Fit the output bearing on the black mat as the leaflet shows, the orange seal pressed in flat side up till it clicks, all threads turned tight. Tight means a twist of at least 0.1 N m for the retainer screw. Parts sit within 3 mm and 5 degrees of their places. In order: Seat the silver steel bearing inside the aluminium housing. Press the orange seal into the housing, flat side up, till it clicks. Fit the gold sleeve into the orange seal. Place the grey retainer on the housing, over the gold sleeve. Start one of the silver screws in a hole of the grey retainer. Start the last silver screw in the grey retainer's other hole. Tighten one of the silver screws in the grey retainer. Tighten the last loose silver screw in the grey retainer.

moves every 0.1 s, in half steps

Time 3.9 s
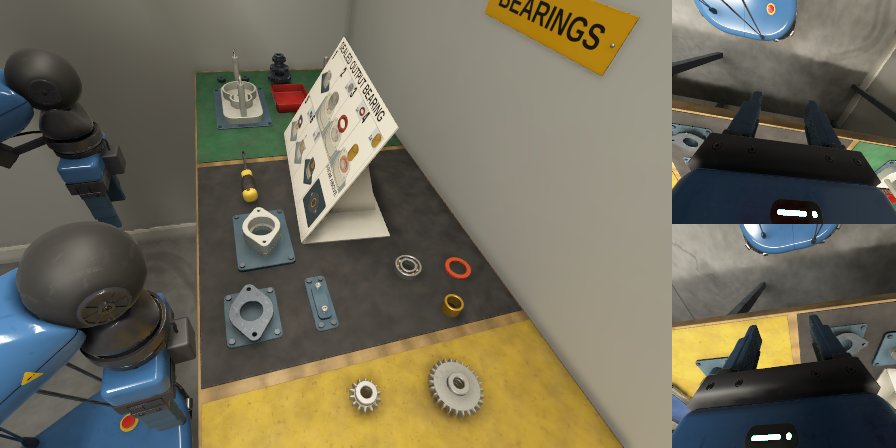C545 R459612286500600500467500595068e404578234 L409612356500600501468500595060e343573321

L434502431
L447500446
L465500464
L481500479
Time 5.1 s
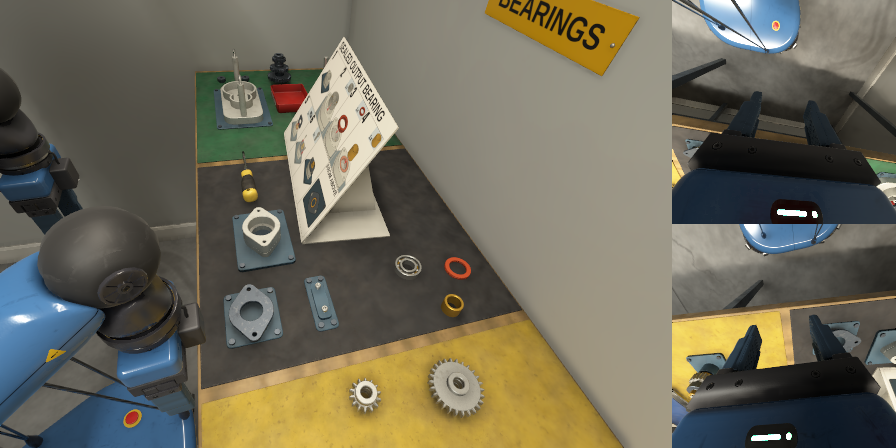C545 R462612292500600500464500593068e408578237 L399611349500600500465500594060e325564321

B527513529
B532516535
B536519540
B538520542
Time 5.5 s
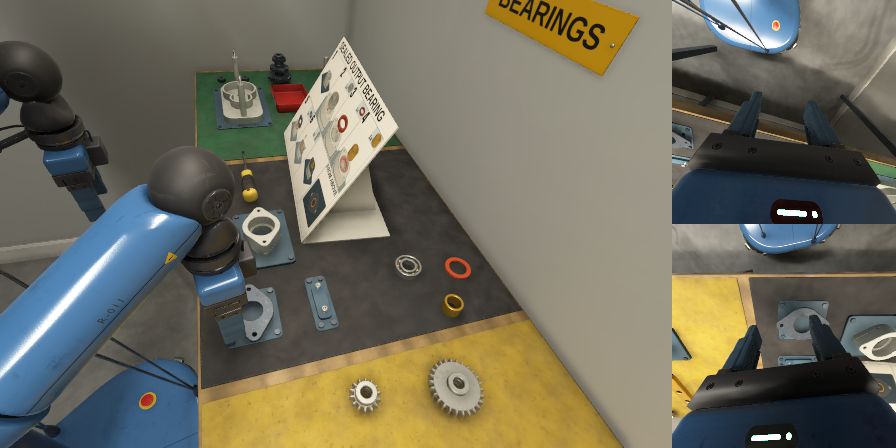C545 R472612315500600500454500589068e422578253 L403612365500600500455500589060e331564328

B539520544
B538520544
B537519543
B535518540
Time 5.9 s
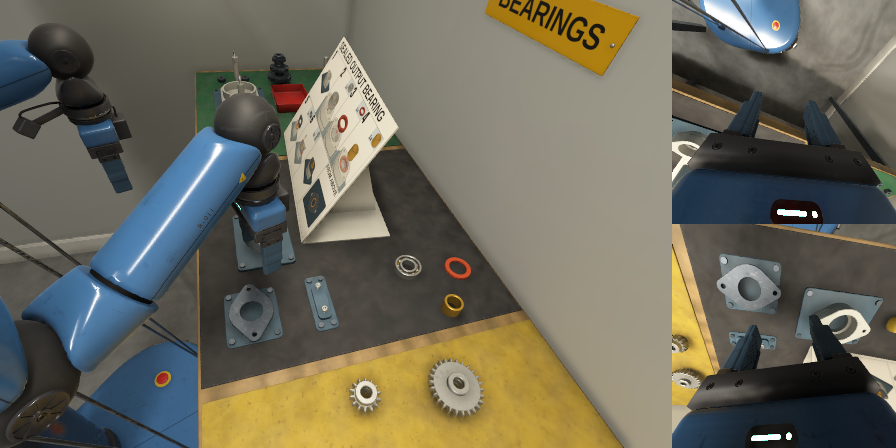C545 R479612344500600500442500582068e438578275 L404612383500600500443500582060e338564337

B532516536
B527514531
B522511525
B516507518
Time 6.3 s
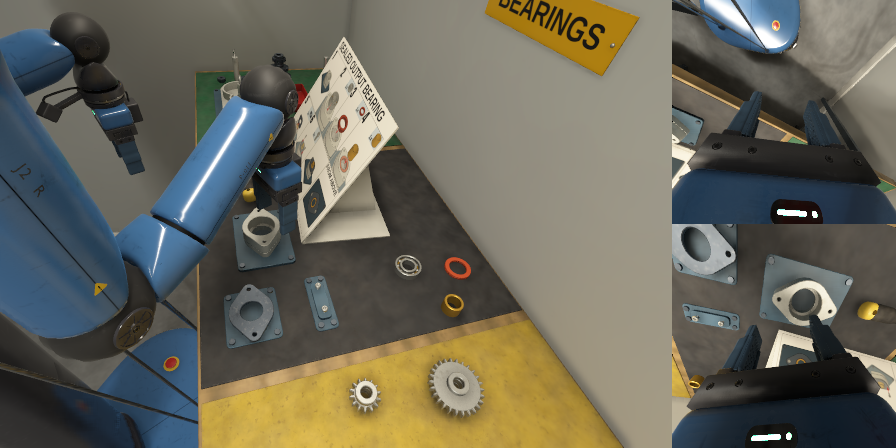C545 R481612363500600500435500576068e448578292 L403612396500600500436500577060e342564344

B509504510
hold
hold
hold
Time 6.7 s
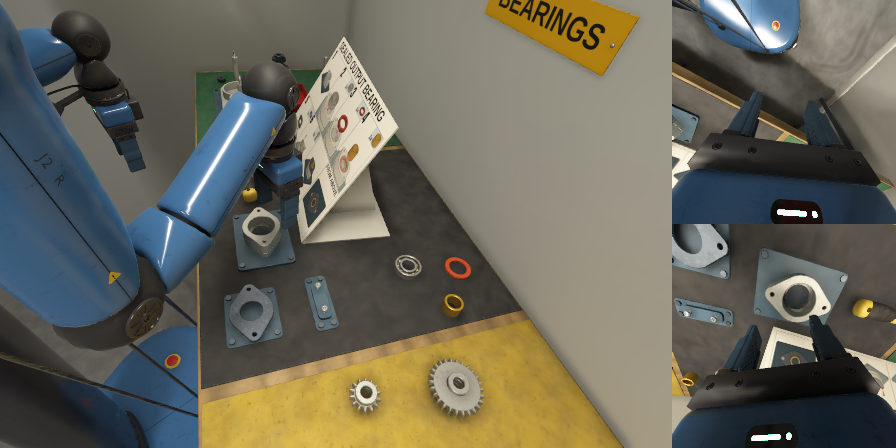C545 R481612364500600500434500575068e450578296 L403612396500600500435500576060e343564345

hold
hold
hold
R513500494
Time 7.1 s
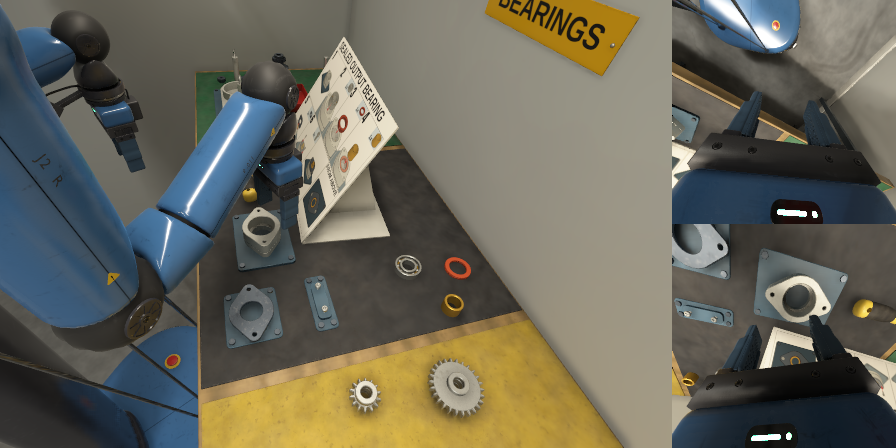C545 R482612365500600500434500575068e450578295 L403612397500600500435500576060e343564345

R528500481
R549500462
R570500450
R583502444
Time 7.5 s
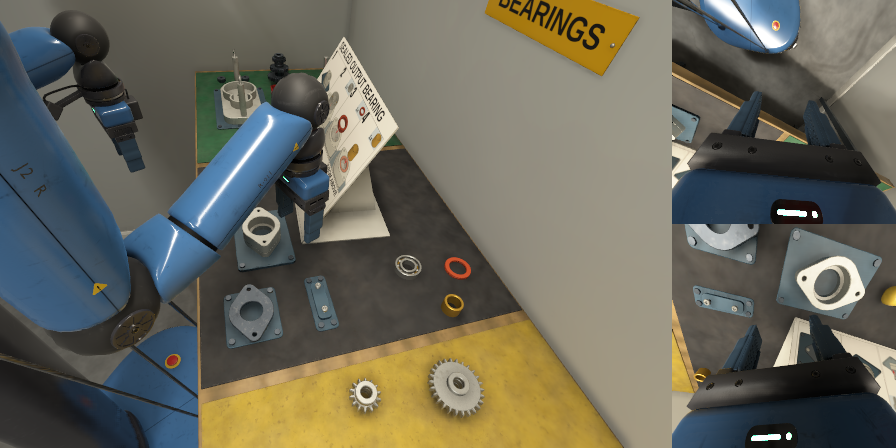C545 R494612356500600500434500575068e449578295 L403612396500600500435500576060e343564345

R588504442
R588510442
R589514444499502498500
R591518453
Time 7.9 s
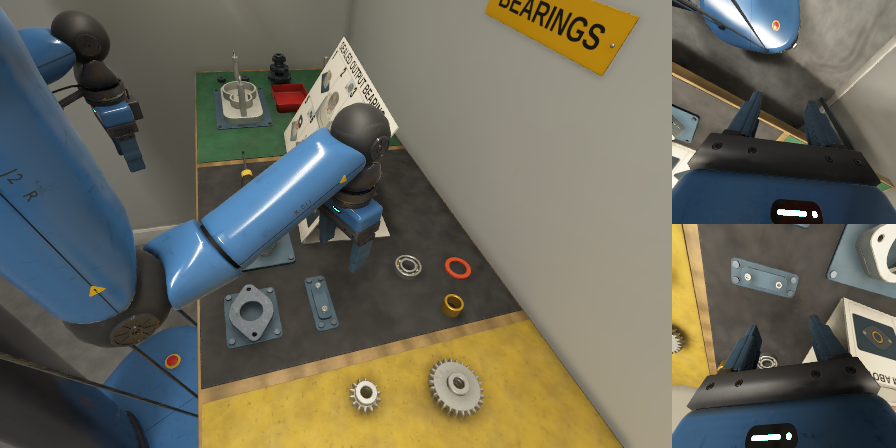C545 R514615343499600500435499576068e452578296 L403612396500600500435500576060e343564345

R594522468
R595524500
R594524529
R589522547
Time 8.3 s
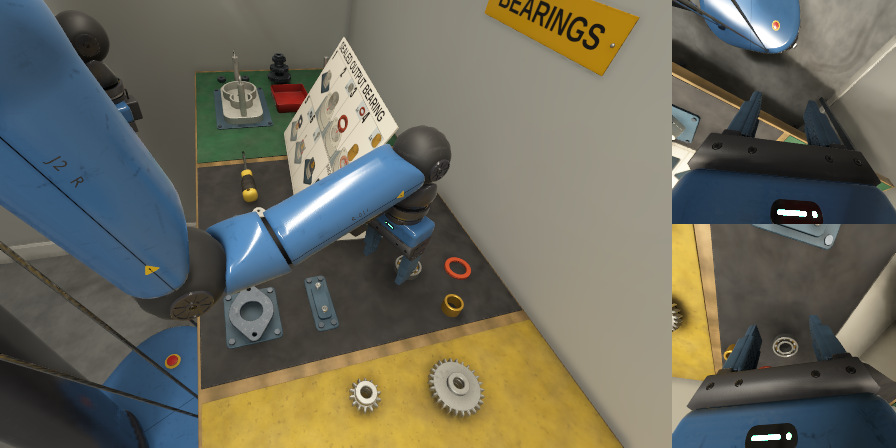C545 R535620345499600500435500576068e465576304 L403612396500600500435500576060e343564345

R578520554
R555514542
R534506527
R516502513
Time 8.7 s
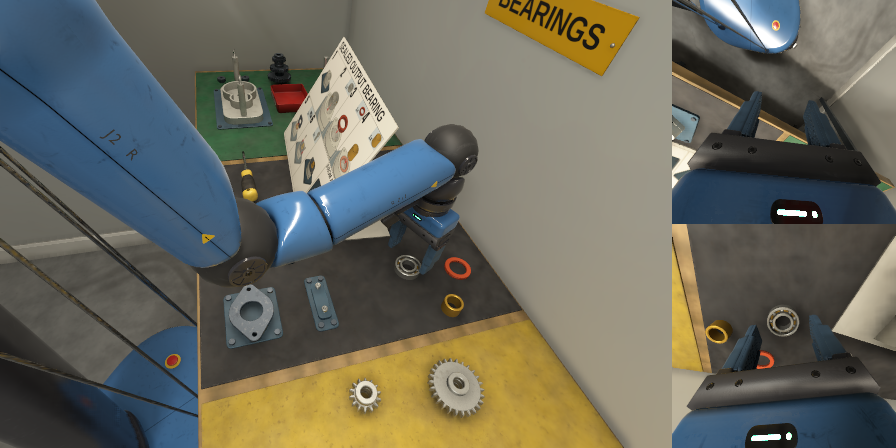C545 R546623353500600500435500576068e477572311 L403612396500600500435500576060e343564345

hold
hold
hold
R503520500
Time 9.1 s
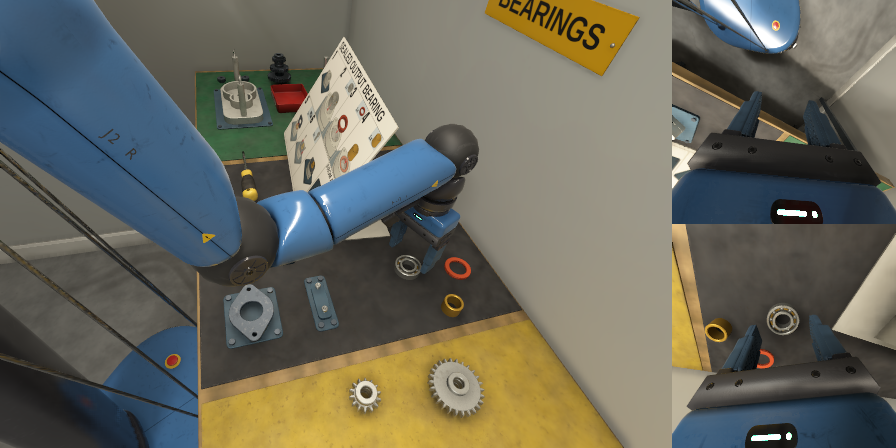C545 R546624353500600500435500576068e478571311 L403612396500600500435500576060e343564345

R506540500
R504538502
R501526502
R500518500
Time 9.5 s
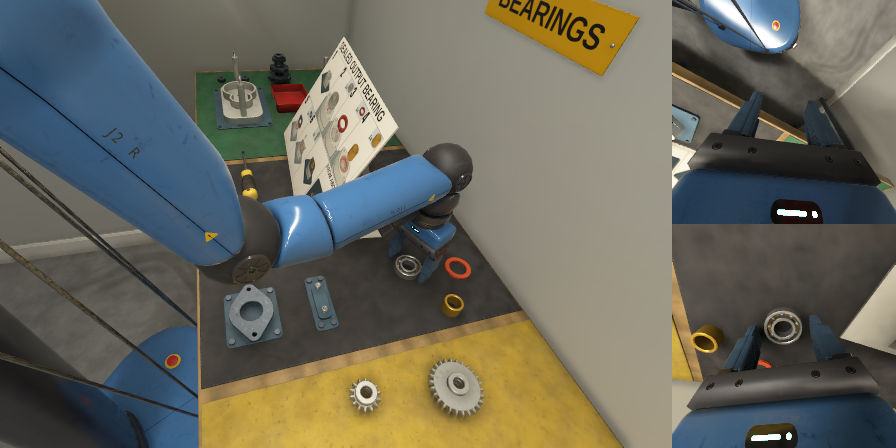C545 R547631353500600500435500576068e478571312 L403612396500600500435500576060e343564345

R499512498
hold
R500500500
R500500500500500500472
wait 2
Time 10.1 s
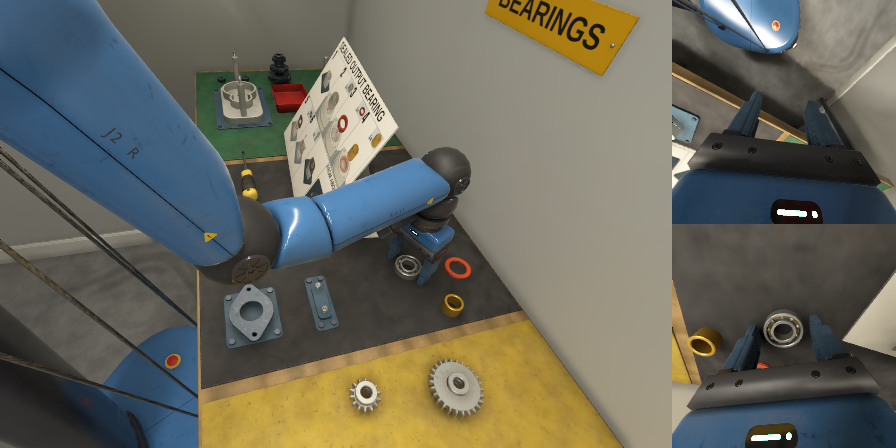C545 R547632353500600500435500576068e478571312 L403612396500600500435500576060e343564345

hold
hold
hold
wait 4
R499498498
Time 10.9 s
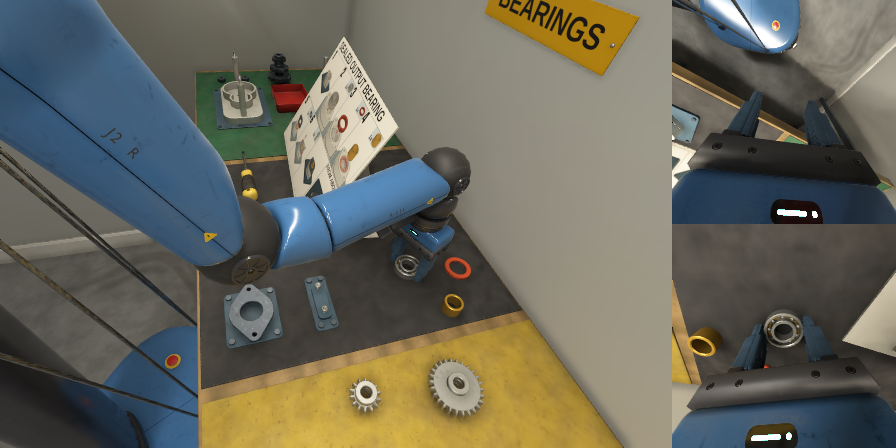C545 R546632353500600500435500576051e478571312 L403612396500600500435500576060e343564345

hold
hold
hold
R500492500
R500482500
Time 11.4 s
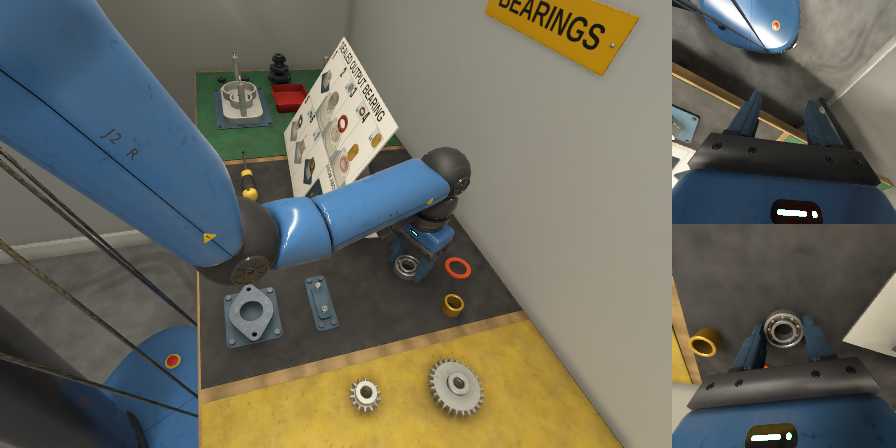C545 R546632353500600500435500576051e478571311 L403612396500600500435500576060e343564345

R500468500
R499456498
R495450497
R485452492
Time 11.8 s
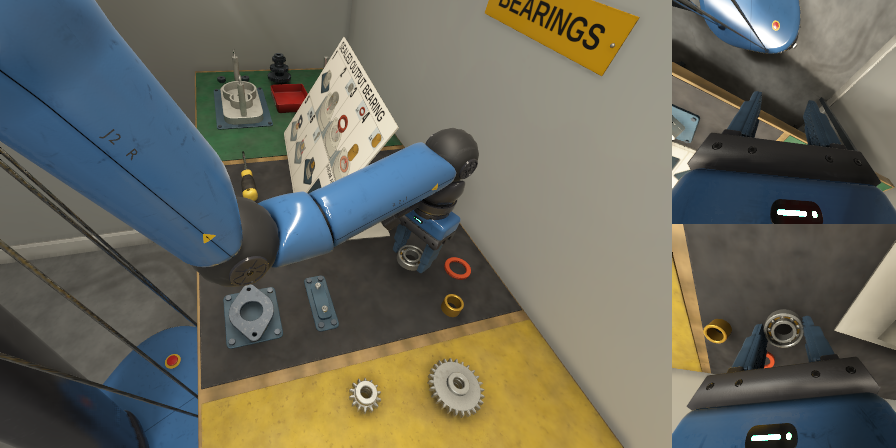C545 R546623352500600500435500576051e477572311 L403612396500600500435500576060e343564345

R462470477500498500500
R439488463500494500500
R421498455500492500500
R411500455501492502500
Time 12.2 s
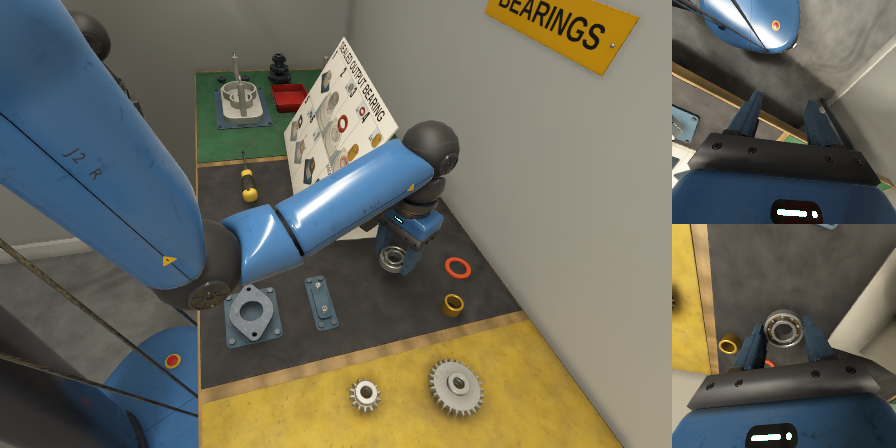C545 R534619345501600500432500573051e466576304 L403612396500600500435500576060e343564345

R403500473501492502500
R400500494498492501500
R404500520498492501500
R406500539500492500500
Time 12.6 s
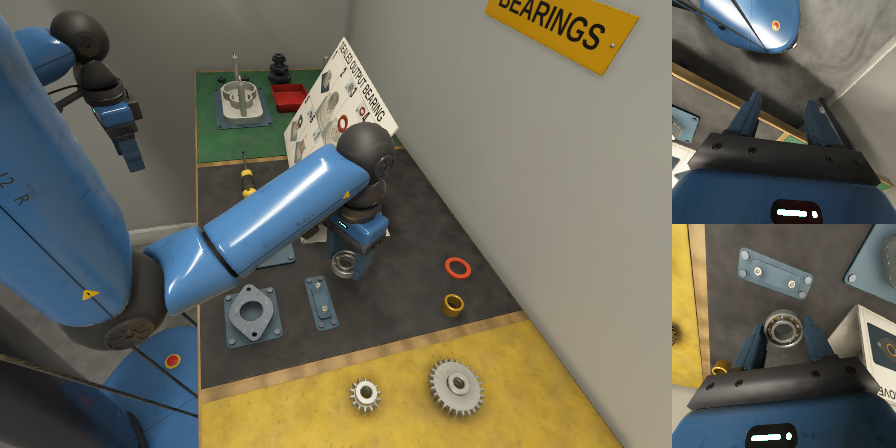C545 R512619343500600500428500569051e450578295 L403612396500600500435500576060e343564345

R410500549500492500500
R412500555501494502500
R412500555500494503500
R412500555501492502500
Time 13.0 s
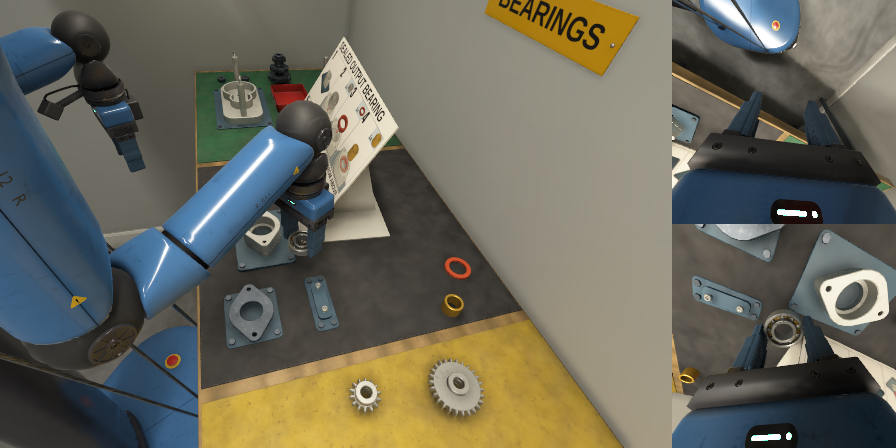C545 R492619355501600500424501565051e447578291 L403612396500600500435500576060e343564345

R415500555501492502500
R423500551501494502500
R443500538501496502500
R466498524
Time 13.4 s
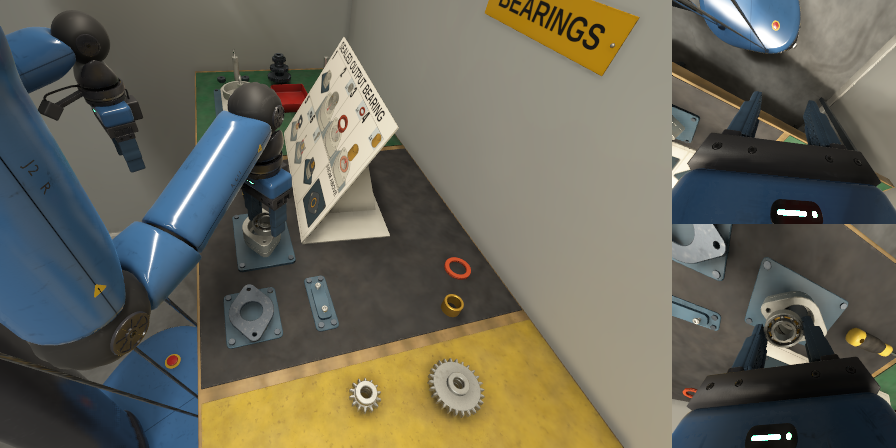C545 R475619365501600500421500561051e448578291 L403612396500600500435500576060e343564345

R484498512
R495500504
R500500500500498500500
hold
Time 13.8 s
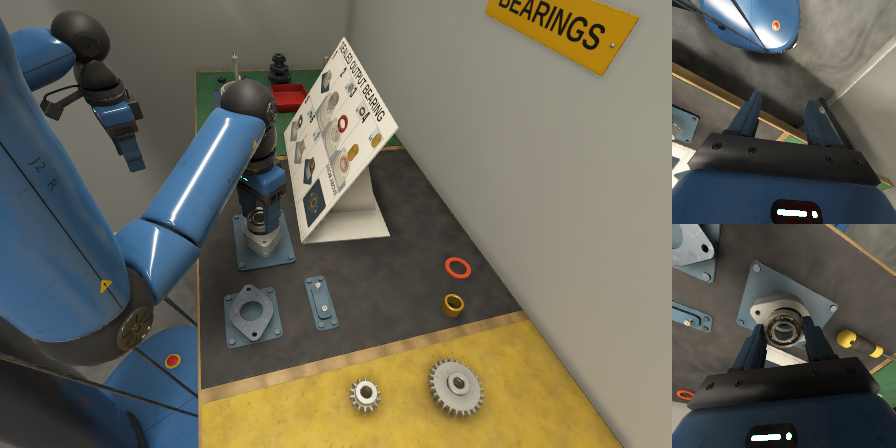C545 R473619366500600501420500561051e448578292 L403612396500600500435500576060e343564345

hold
R498504504
R497508505498500501500
R500510503
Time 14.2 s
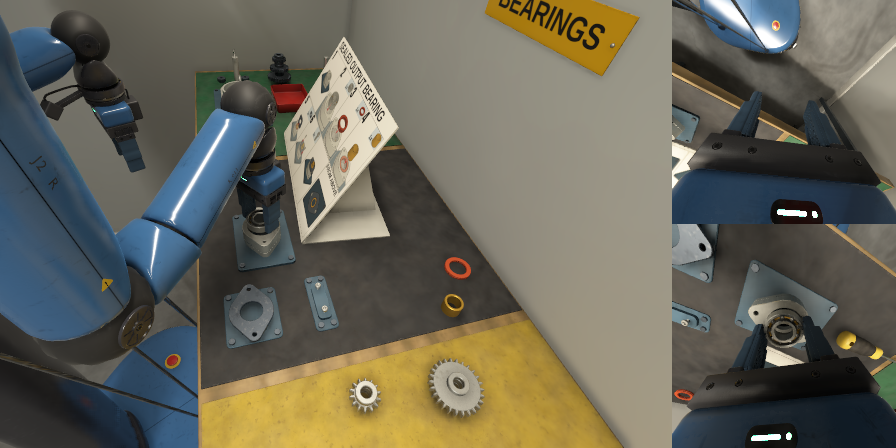C545 R473620367500600500420500560051e448578292 L403612396500600500435500576060e343564345

R501508502500502500500
R500504500500508500500
R500504500500514500500
R500504500500522500500
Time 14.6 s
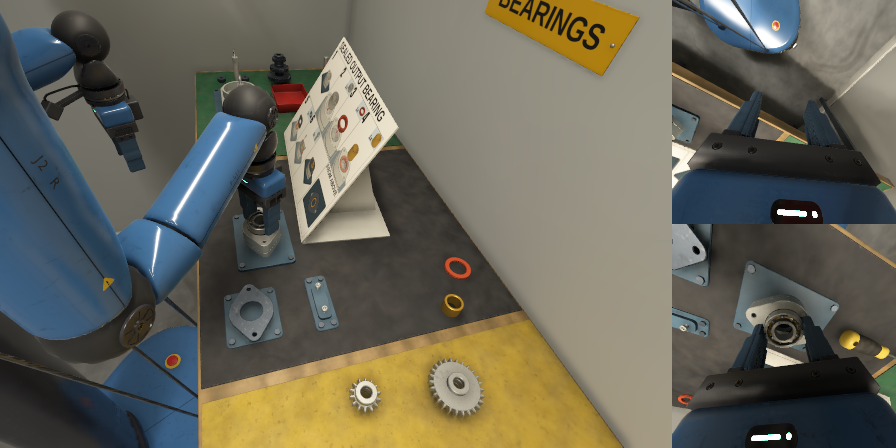C545 R473622367500600500424500565051e448578292 L403612396500600500435500576060e343564345

R500504500500528500500
R500506500500530500500
R499508498500528500500
R499506498500520500500
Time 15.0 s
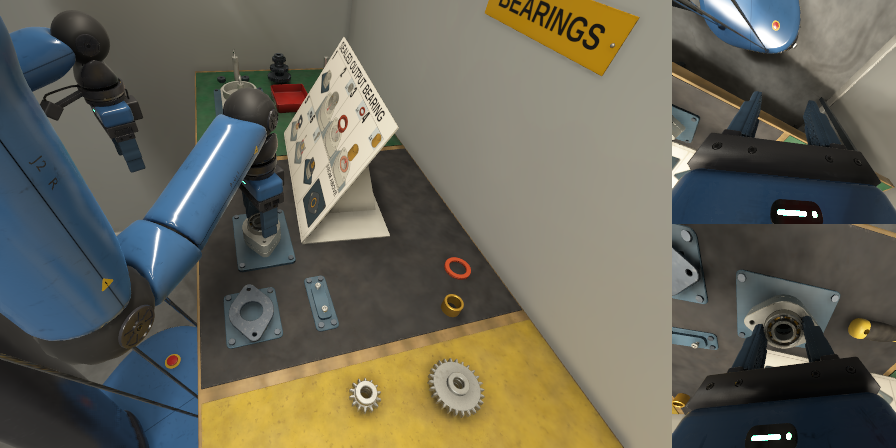C545 R473623367500600500439500580051e448578292 L403612396500600500435500576060e343564345

R499504498500514500500
hold
hold
hold
R500500500500502500510
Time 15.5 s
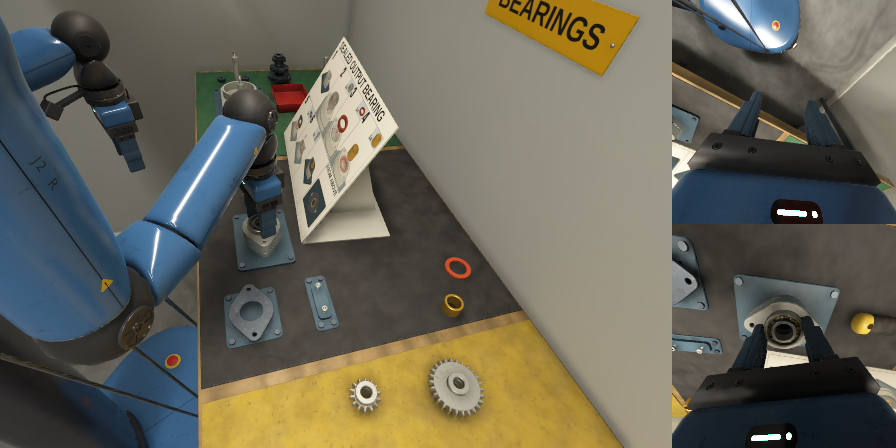C545 R473623367500600500444500583051e448578292 L403612396500600500435500576060e343564345

R500500500500502500508
hold
hold
hold
hold
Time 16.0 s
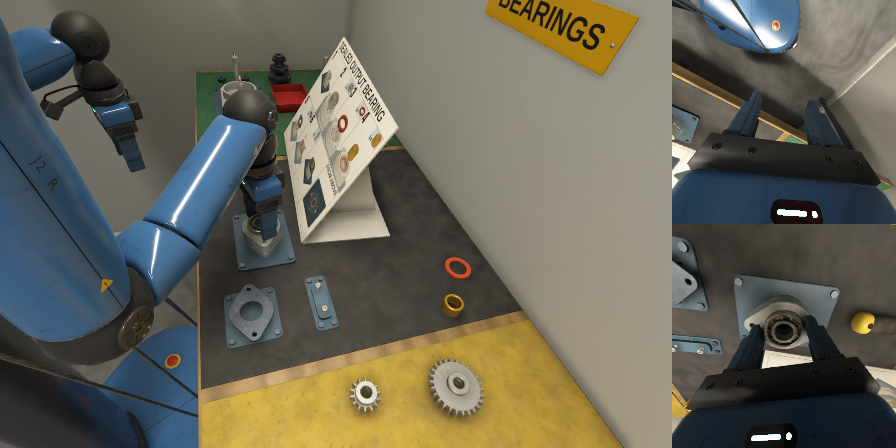C545 R473623367500600500445500583059e448578292 L403612396500600500435500576060e343564345

hold
R500494500
R499486498
R500482500
R500484500
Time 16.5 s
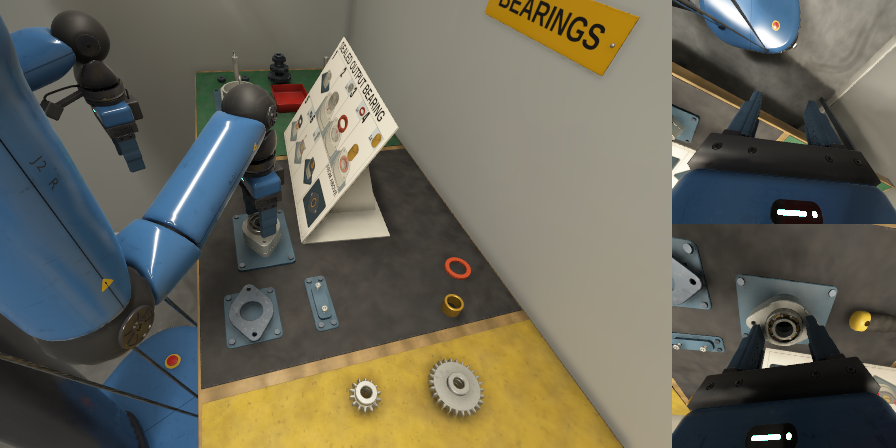C545 R473621367500600500445500583059e448578292 L403612396500600500435500576060e343564345

hold
hold
R500500500500500500460
hold
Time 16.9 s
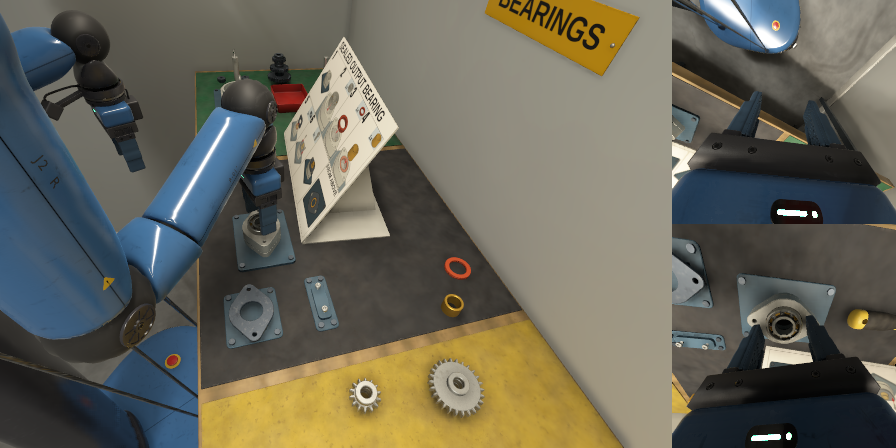C545 R473620367500600500445500583059e448578293 L403612396500600500435500576060e343564345

hold
hold
hold
hold
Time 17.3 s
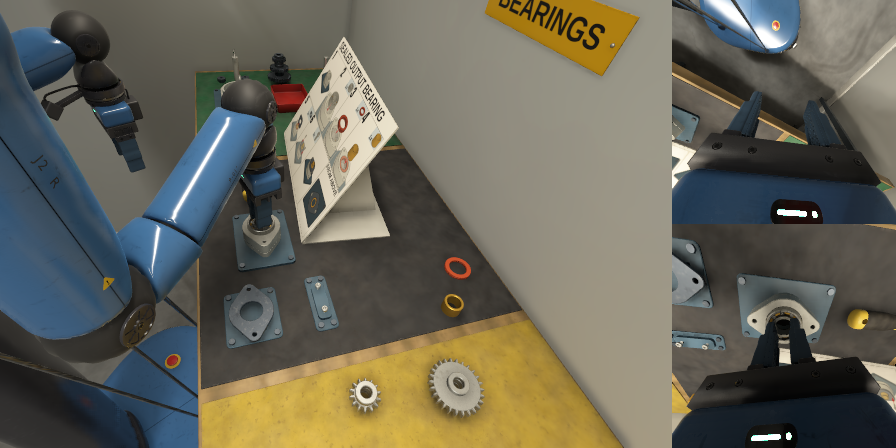C545 R473620367500600500445500583019e449578293 L403612396500600500435500576060e343564345

hold
R500506500
R500512500
R499514498
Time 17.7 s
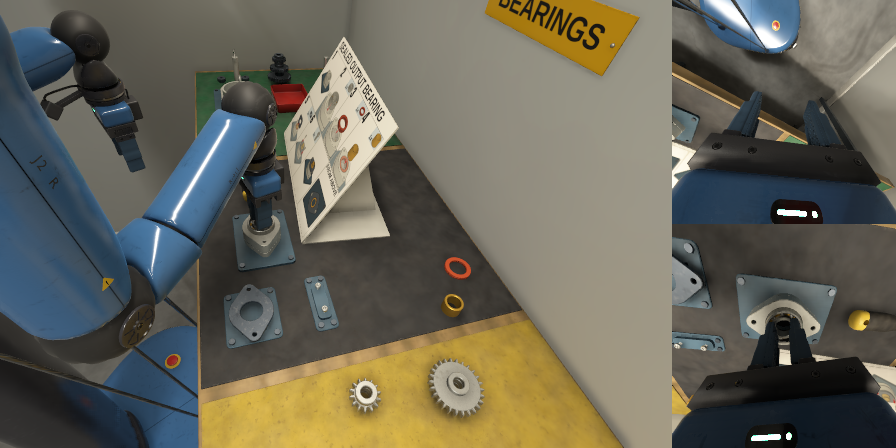C545 R473621367500600500445500583019e448578292 L403612396500600500435500576060e343564345

R499520498
R500526500
R499528498
R499528498
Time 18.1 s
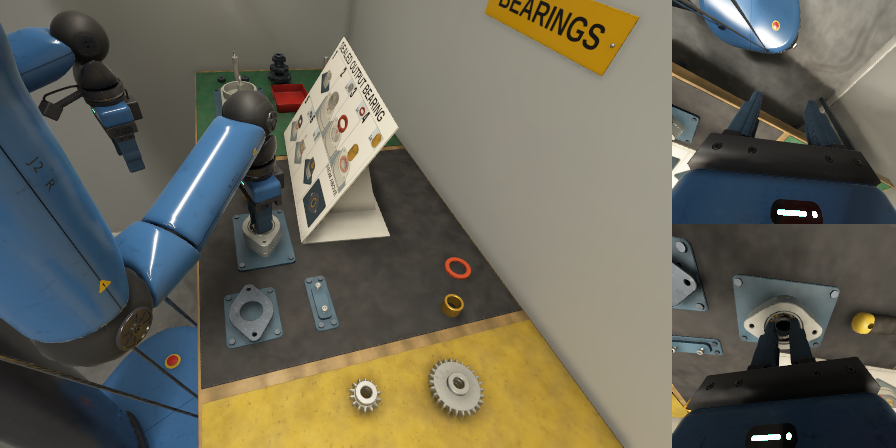C545 R473624367500600501445500583019e448578292 L403612396500600500435500576060e343564345

R499528498
R499526498
R499528498
hold
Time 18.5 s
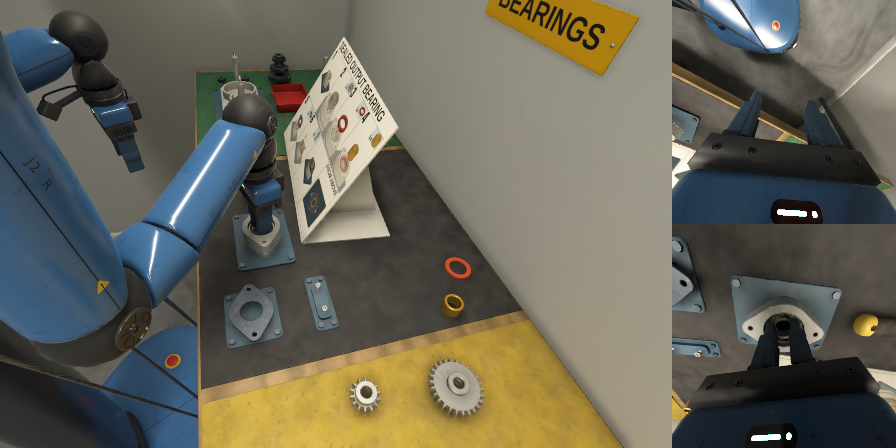C545 R473625367501600500445500583019e448578292 L402612396500600500435500576060e343564345

hold
hold
R499522498
R499514498
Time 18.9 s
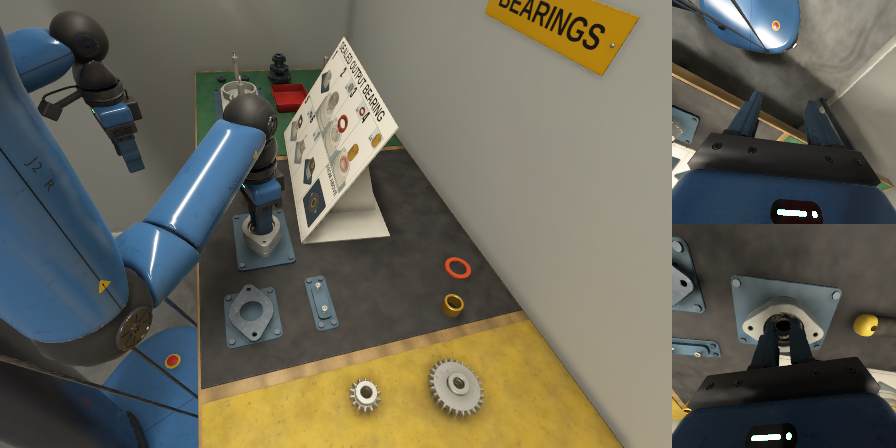C545 R473625367500600500445500583019e448578292 L403612396500600500435500576060e343564345

R499496498
R500476497500500500540
R505458493500500500540
R514458485500502500540
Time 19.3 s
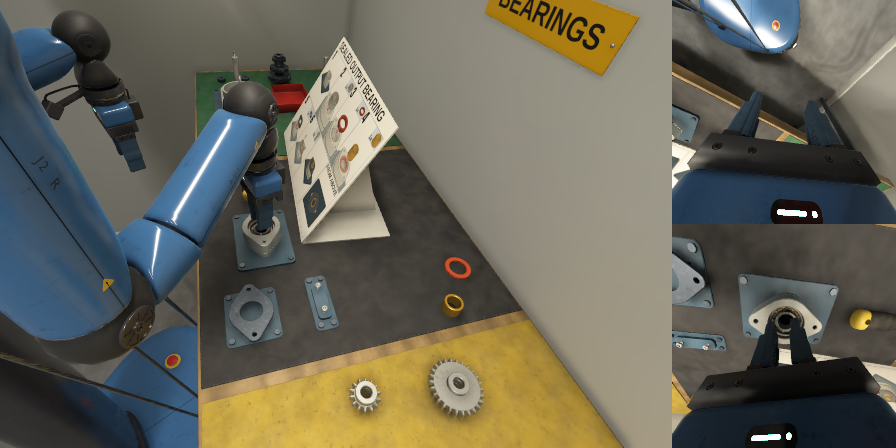C545 R474619366500600500445500583028e448578292 L403612397500600500435500576060e343564345

R532476464500506500540
R554492443500510500533
R566500430500512500500
R572502424500512500500
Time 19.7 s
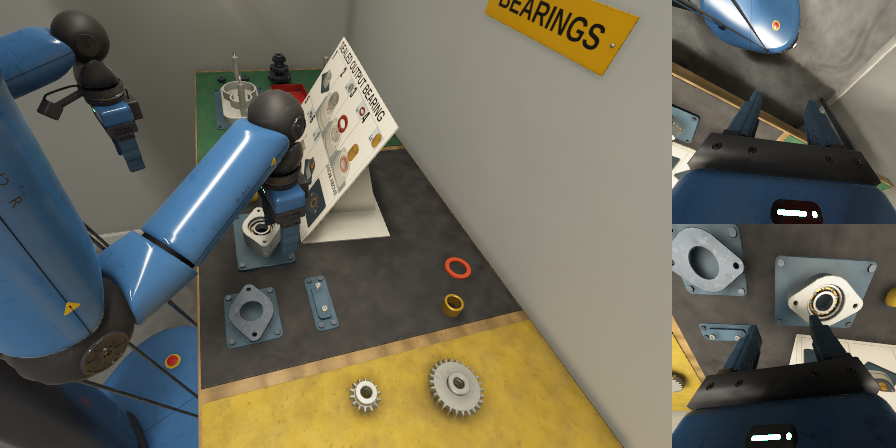C545 R486617353499600500451499587068e445578288 L403612396500600500435500576060e343564345

R575502422499512498500
R576504429499512498500
R585506458499512498500
R594508490499514498500
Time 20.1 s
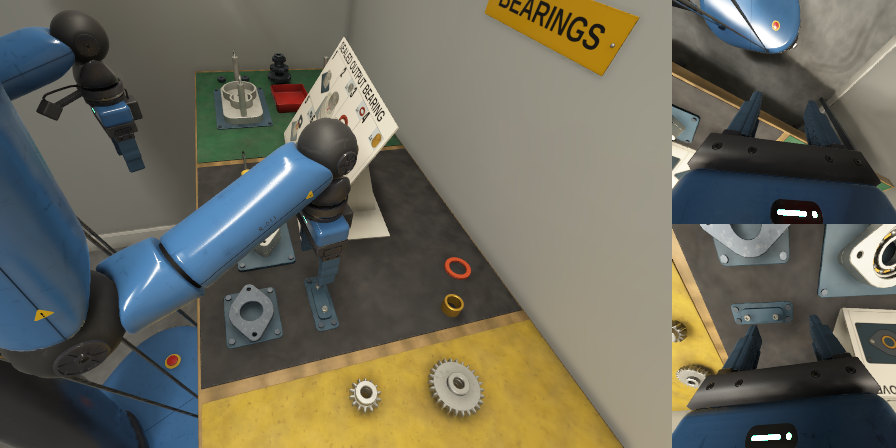C545 R504618341499600500460499592068e444578289 L403612396500600500435500576060e343564345

R603508512499514498500
R609508522499512498500
R609508525499512498500
R604508526499514498500
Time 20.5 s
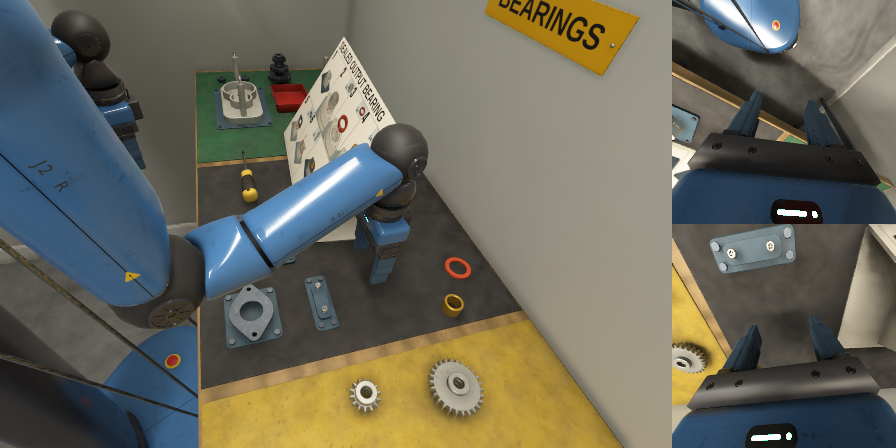C545 R528620345499600500469500595068e460577301 L403612396500600500435500576060e343564345

R604506526500514497500
R606506525500512497500
R606506525502512499500
R604506526502514499500
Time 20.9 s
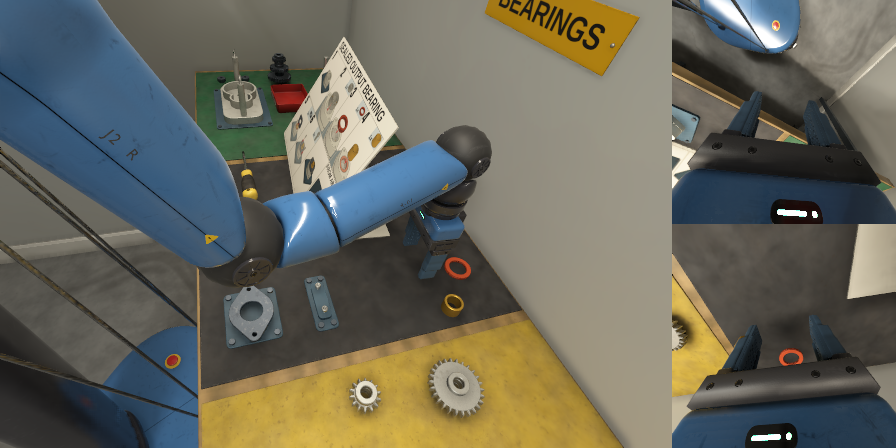C545 R551622351499600500479500598068e479571311 L403612396500600500435500576060e343564345

R602506526500512500500
R595506524499512498500
R571504518500508497500
R543502513502504499500
